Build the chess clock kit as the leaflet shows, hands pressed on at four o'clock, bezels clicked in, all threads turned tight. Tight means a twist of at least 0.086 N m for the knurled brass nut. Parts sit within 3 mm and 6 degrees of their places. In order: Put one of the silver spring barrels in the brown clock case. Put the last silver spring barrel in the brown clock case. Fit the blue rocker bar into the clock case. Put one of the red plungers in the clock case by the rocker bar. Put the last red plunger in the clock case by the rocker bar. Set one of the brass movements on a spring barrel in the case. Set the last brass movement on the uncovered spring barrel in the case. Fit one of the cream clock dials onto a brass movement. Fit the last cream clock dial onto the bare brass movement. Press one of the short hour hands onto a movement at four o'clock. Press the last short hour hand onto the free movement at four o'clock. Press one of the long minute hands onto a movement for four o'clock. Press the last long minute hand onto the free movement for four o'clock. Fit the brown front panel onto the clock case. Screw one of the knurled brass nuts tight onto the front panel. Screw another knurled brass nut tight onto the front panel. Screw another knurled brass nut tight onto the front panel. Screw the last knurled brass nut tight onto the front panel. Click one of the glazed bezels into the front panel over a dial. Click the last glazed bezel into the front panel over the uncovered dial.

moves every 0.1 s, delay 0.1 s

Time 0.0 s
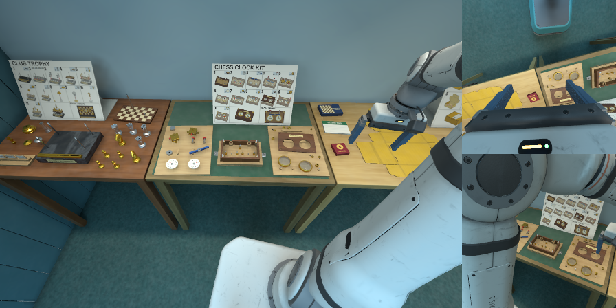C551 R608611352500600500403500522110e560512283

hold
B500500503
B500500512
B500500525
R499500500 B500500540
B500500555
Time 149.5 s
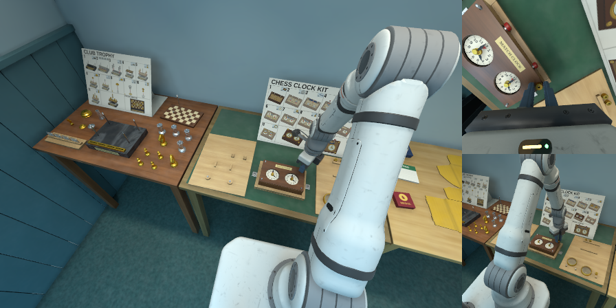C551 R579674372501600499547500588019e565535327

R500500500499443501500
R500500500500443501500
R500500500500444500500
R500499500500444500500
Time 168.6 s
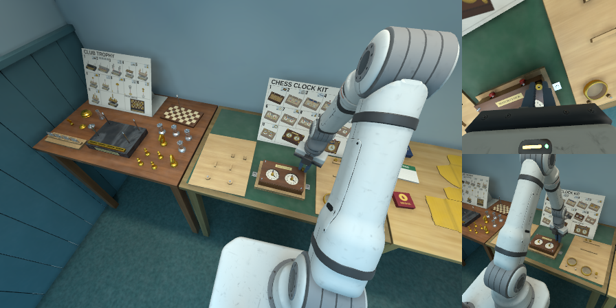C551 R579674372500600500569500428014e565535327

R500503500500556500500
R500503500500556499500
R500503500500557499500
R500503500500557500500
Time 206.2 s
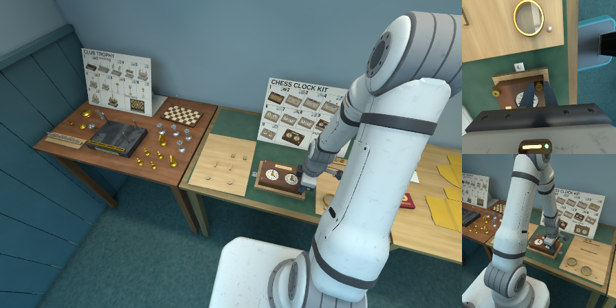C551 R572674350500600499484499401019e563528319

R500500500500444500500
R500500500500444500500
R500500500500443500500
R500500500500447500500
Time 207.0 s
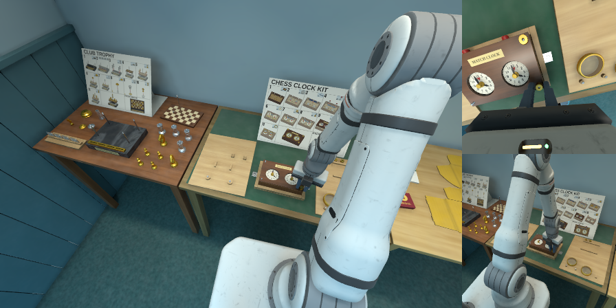C551 R572674350501600500589499454019e563528319

R500499500500501500488
hold
hold
hold
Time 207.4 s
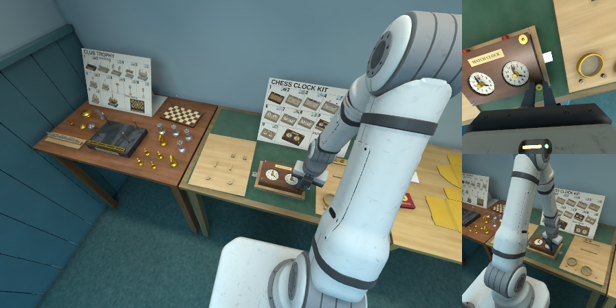C551 R572674350501600500588499453014e562528318

R500500500500503500500
R500501500500523500500
R500502500500544500500
R500503500500554500500
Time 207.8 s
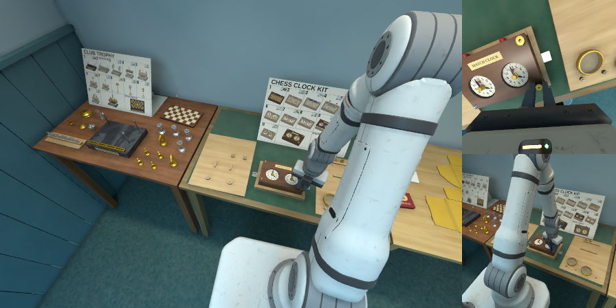C551 R572674350501600500575499434014e563528319

R500503500500557500500
R499503500500557500500
R499503500500557500500
R499503500501557500500
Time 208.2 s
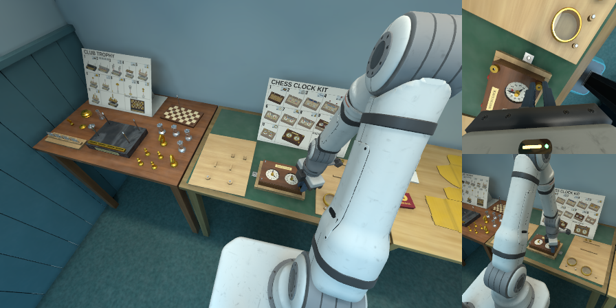C551 R572674350500600499502499400014e562528319

R499503500501557500500
R499503500500557500500
R500503500500557500500
R500503500500558500500
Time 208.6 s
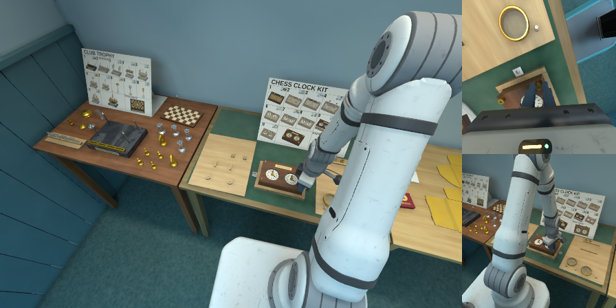C551 R572674350501600500421500439014e563528319

R500502500500558500500
R500502500500557500500
R500502500500557500500
R500501500500558500500
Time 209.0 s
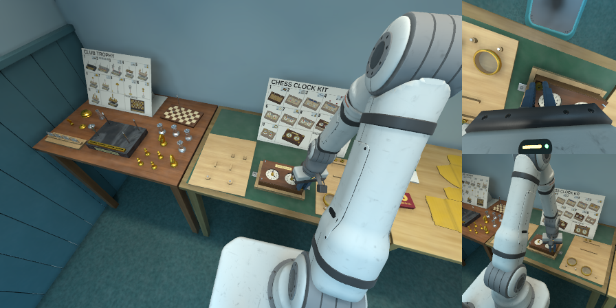C551 R572674350500600499402500519014e563528319

R500501500500558500500
R500501500501557500500
R499501500501553500500
R499501500500534500500
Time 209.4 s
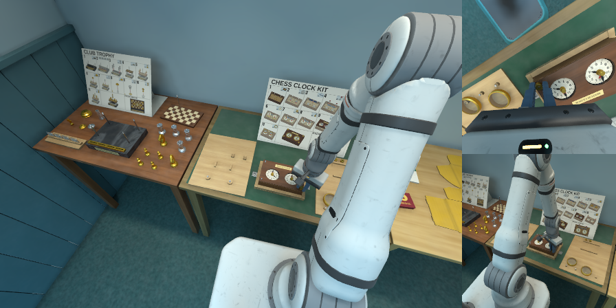C551 R572674350500600500447500585014e563528319

R500501500500513500500
hold
hold
R500501500500500500510
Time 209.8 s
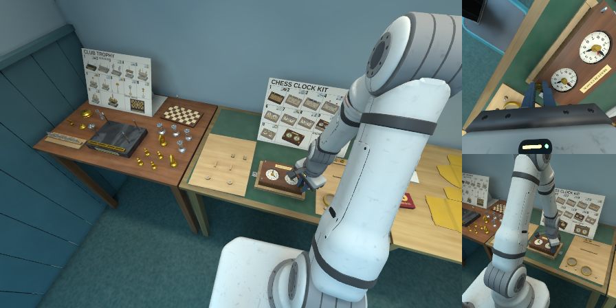C551 R572674350500600500457500590014e563528319

R500501500500500500505
hold
hold
R500498500
R503489502
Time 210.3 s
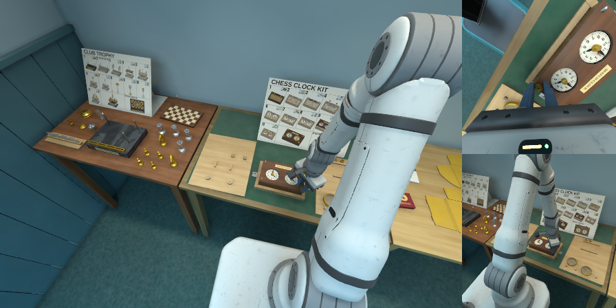C551 R572675350500600500457500591019e563528319

R508481505500499500500
R522482514500494500500
R536489524500488500500
R543496530499484500500
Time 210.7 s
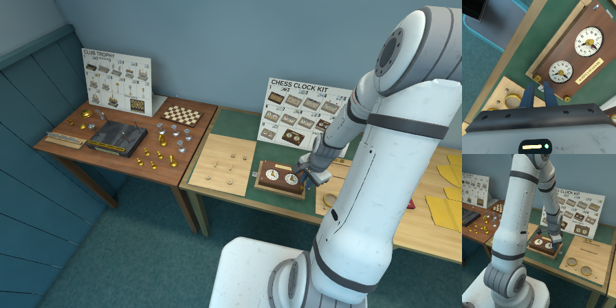C551 R579668354500600500452500588019e566527316

R544499530500482500500
R544499529500481500500
R544499529500481500500
R544500530500482499500
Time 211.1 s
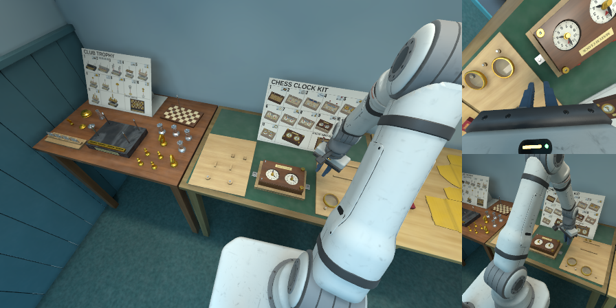C551 R600667369499600499428500569019e576533320

R544500530500482499500
R544500529500482500500
R543502529500481500500
R542508529501481499500
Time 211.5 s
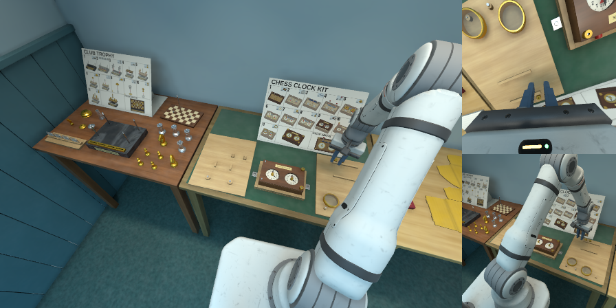C551 R620668381499600499412500547019e585543326

R538514526501483499500
R526521517500490500500
R514523509500496500500
R505515504
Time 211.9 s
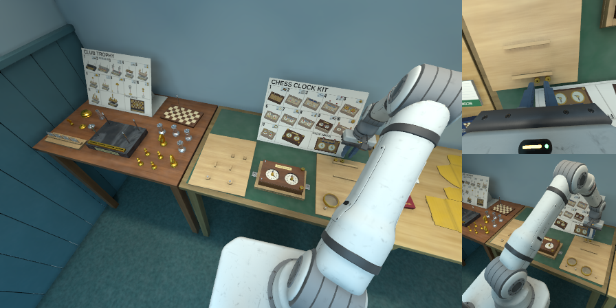C551 R631676389499600499405500531019e593555332

R501505501
hold
hold
R499508500
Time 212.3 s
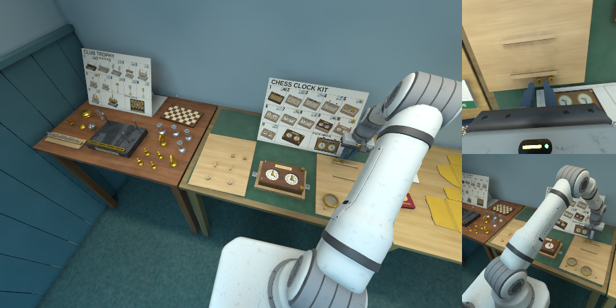C551 R632677389500600499405500531019e593556333

R499517499
R499518499
R500513500
R500507500
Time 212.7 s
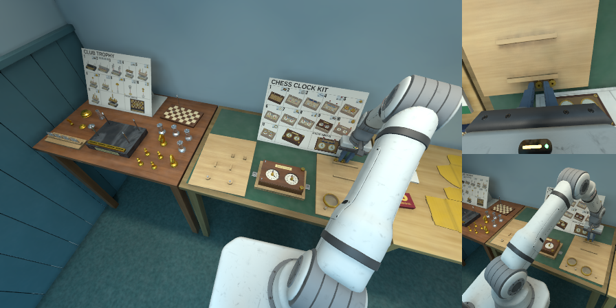C551 R632684389500600499405500531019e594560335

hold
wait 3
R500500500500500500490
hold
hold
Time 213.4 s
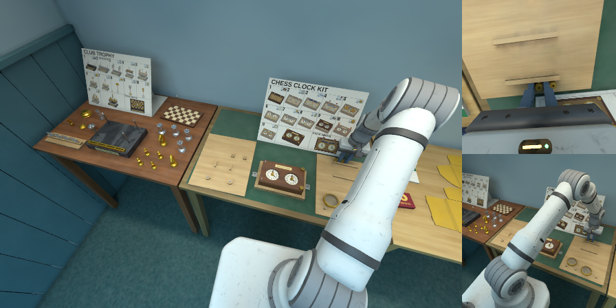C551 R632685389500600500405500531019e595560335

hold
hold
hold
R500497500
R499487500
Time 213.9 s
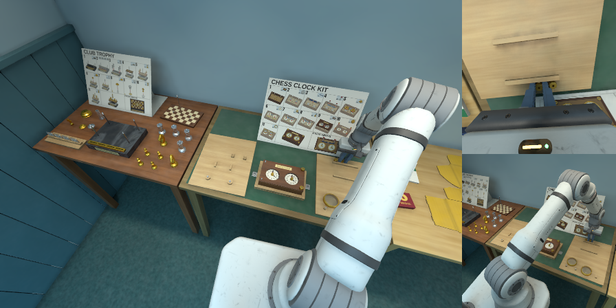C551 R632684389500600499405500531014e594560335

R497474499500499500500
R488465498500494500500
R477463498500486500500
R467473498500472500500
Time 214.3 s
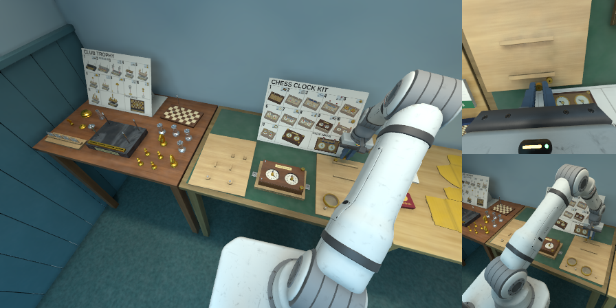C551 R626671389500600500402500521014e589550331

R461485497500460500500
R459494496500455500500
R459498496500454500500
R459500497500454500500
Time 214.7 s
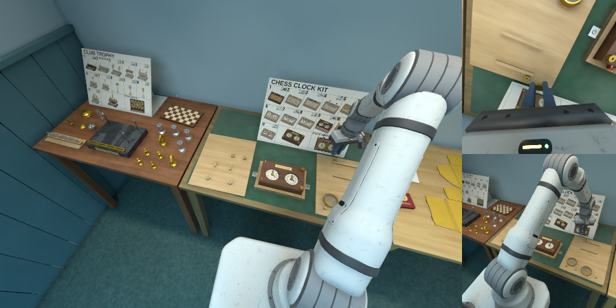C551 R609667388501600500409501459014e579542329

R458500497499454500500
R458500497499454500500
R458500497500454500500
R459500496500454501500
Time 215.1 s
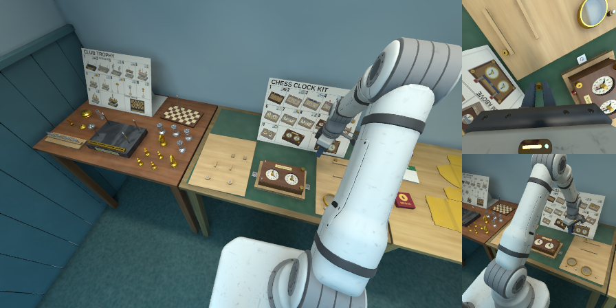C551 R591667387501600500456501410014e570538329

R459500496500454501500
R459500497500454500500
R458500497500455500500
R458499497500455500500
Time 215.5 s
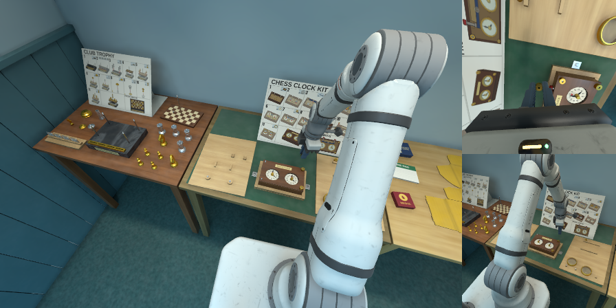C551 R573667385501600501523500403014e560535329

R458499496500454500500
R459500496500454500500
R459501497500454500500
R459501497500454500500
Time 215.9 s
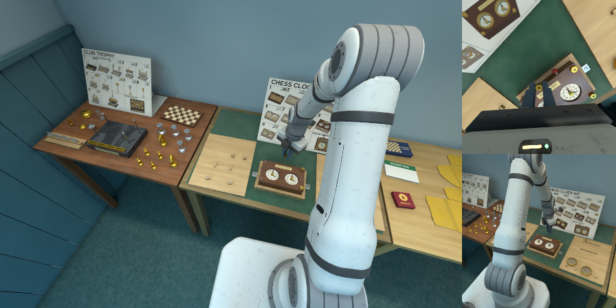C551 R555667384501600501580500440014e551534328

R461503497500457500500
R468508497500469500500
R478511498500482500500
R489508499500492500500
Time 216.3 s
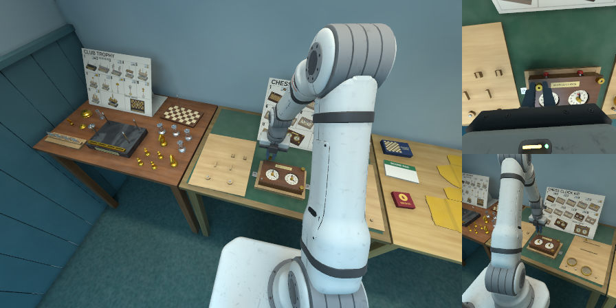C551 R542670383501600501599499483014e543535329

hold
hold
hold
hold
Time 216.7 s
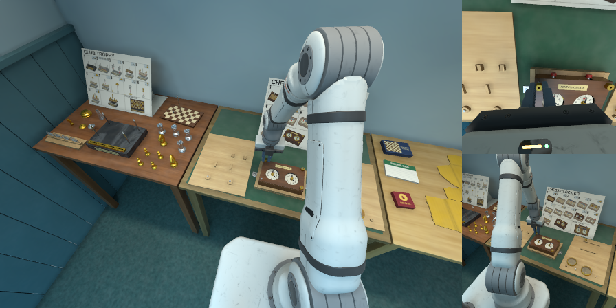C551 R541671383501600501599499485014e543535330

R500501501499500501500
R499503502
R500506501
R500507500500504500500
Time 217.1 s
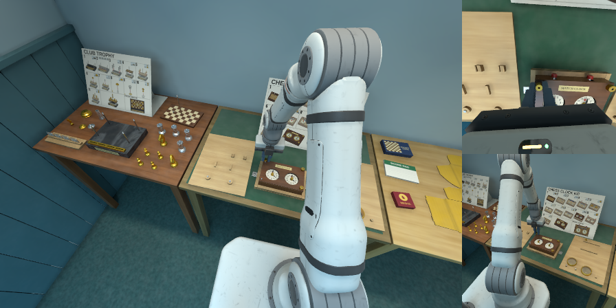C551 R541673383500600500599500484014e543536331

R500504500500523500500
R500501500500544500500
R500500500500554500500
R500500500500556500500
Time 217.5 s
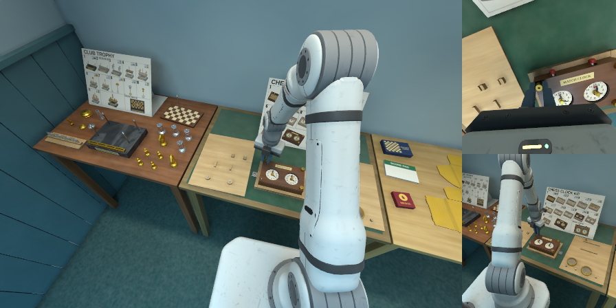C551 R541674383500600500570500428014e543537332

R499500500500556500500
R499500500500556500500
R499500500500557500500
R499500500500557500500
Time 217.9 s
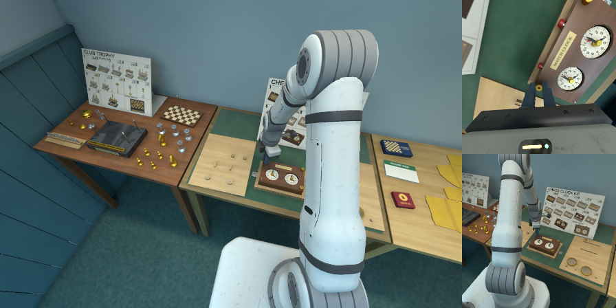C551 R541674383500600500493500400014e543537332

R499500500500556500500
R499500500500556500500
R499500500500556500500
R499500500500556500500
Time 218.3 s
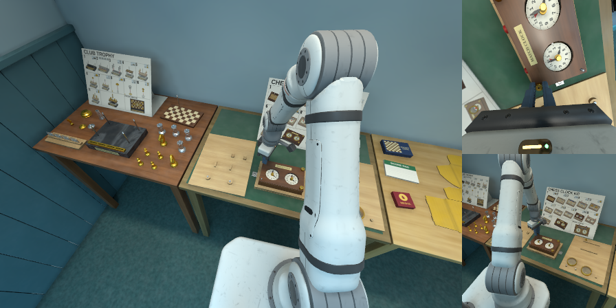C551 R541674383500600500428500430014e543537332

R499500500500556500500
R499500501500556500500
R499500501501556500500
R499500501501556500500
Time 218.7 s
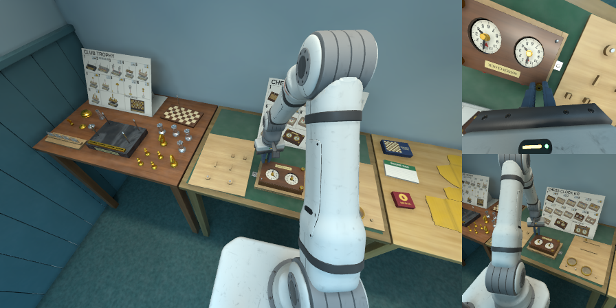C551 R541674383500600500401500517014e543537332

R499500501500556500500
R499500501500557500500
R499500501501557500500
R499500501501556500500
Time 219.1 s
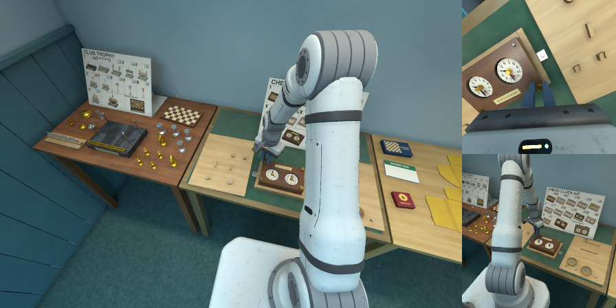C551 R540674383500600500447500585014e542537332

R500500501501556500500
R500500501500556500500
R500500501500556500500
R500500501501556500500
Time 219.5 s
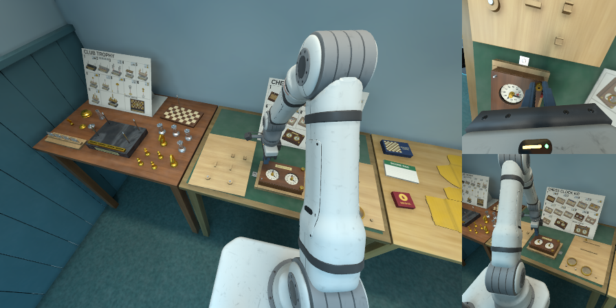C551 R540674383500600499528501596014e543537332

R500500501501556500500
R500500501501556500500
R500500500500557500500
R500500500500553500500
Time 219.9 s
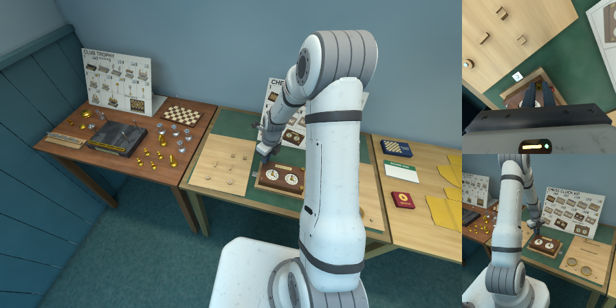C551 R540674383500600500585500553014e543537332

R500500500501533500500
R500500500500512500500
hold
hold
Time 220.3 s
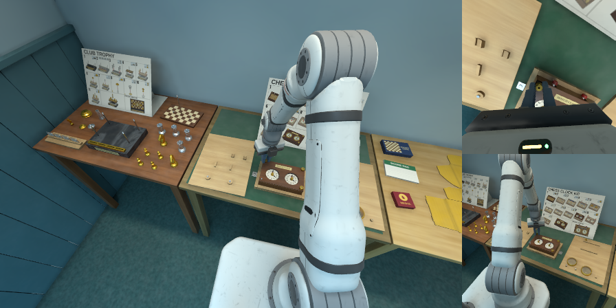C551 R541674383500600500597500525014e543537332

R500500500500500500510
R500500500500500500505
hold
hold
R500500500500496500500
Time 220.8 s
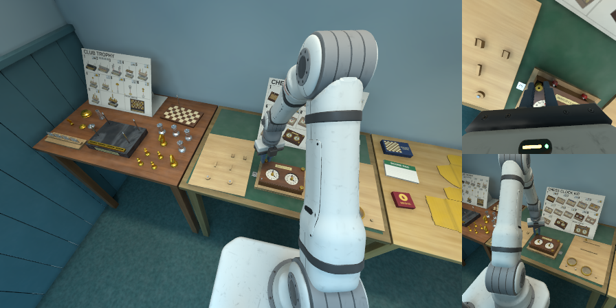C551 R541674383500600500597500526019e543537332

R500499500500477500500
R500498500500456500500
R499498500500446500500
R499499499500444500500
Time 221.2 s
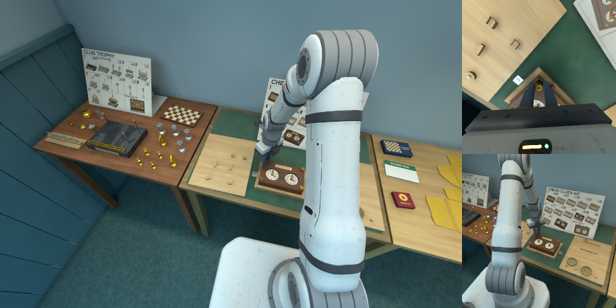C551 R540673383500600500562500579019e543537332

R500500499500443500500
R500500500500443500500
R500500500500444500500
R500500500500444500500
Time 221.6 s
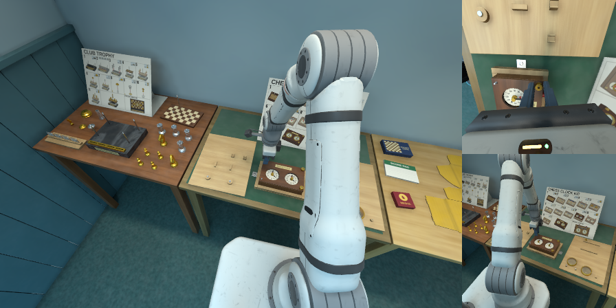C551 R540673383500600500482500598019e543537332

R500500499500444500500
R500500500500444500500
R500500500500444500500
R500500500499444500500
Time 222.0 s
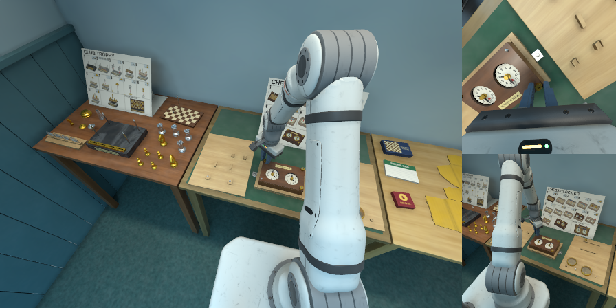C551 R540673383500600500415500553019e543537332

R501499499499444500500
R500499500500444500500
R500500500500444500500
R500500500500443500500
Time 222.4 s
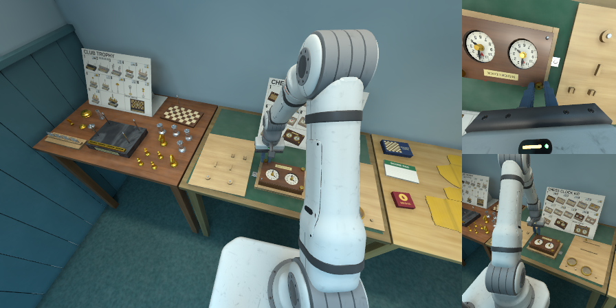C551 R540673383500600500404500472019e543537332

R500500500500443500500
R500500500500444500500
R500500500500444500500
R500500500500444500500
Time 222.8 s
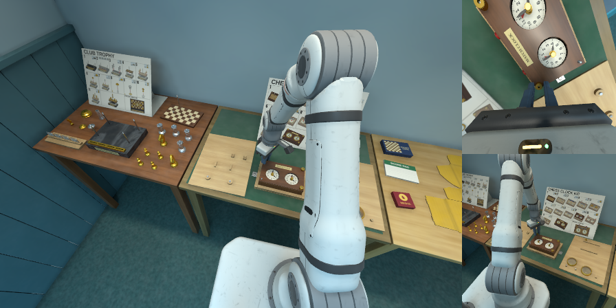C551 R540673383500600500457500410019e543537332

R500499500500444500500
R500499499500444500500
R500500500500444500500
R500500500500444500500
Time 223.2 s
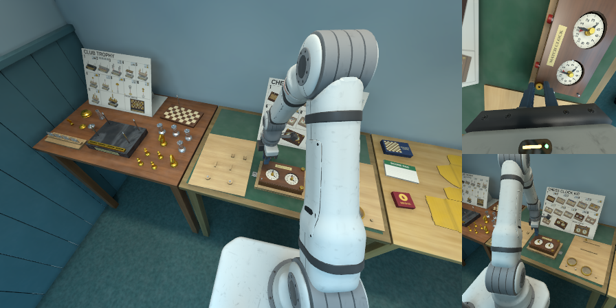C551 R540673383500600500538500407019e543537332

R500500500500444500500
R500500500500444500500
R500500500500444500500
R500500500500447500500
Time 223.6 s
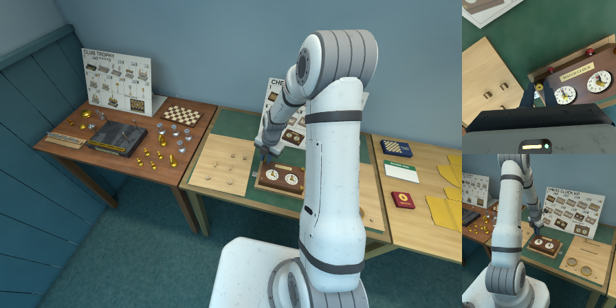C551 R540673383500600500594500466019e542537332

R500499499500467500500
R500499499500488500500
R500500500
hold
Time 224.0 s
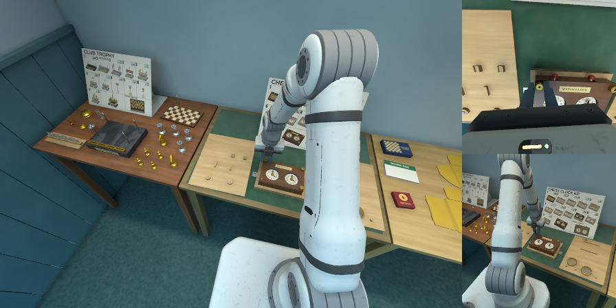C551 R540673383500600500599500485019e542537332

R500500500500500500490
hold
hold
hold
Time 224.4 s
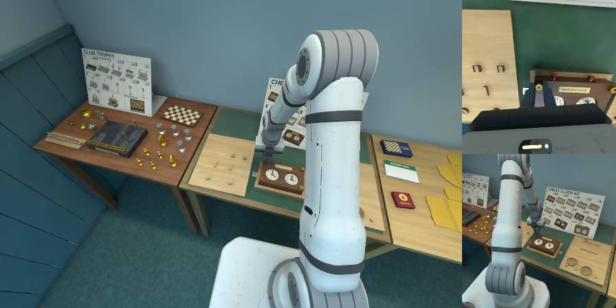C551 R540673383500600500599500485014e542537332

R499500500500504500500
R499500500500524500500
R499501500500545500500
R499501500500555500500
